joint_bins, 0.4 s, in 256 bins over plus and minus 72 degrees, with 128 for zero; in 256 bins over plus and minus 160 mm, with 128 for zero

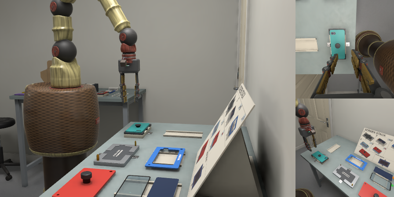R joints 26 -1 37 110 1 33 -112, 421 -186 163, 1 0 -100, -100 7 -1, 44. Torso joints 310. Camera 700 -1575 389, -14 98 -16, 99 14 -2

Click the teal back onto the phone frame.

done
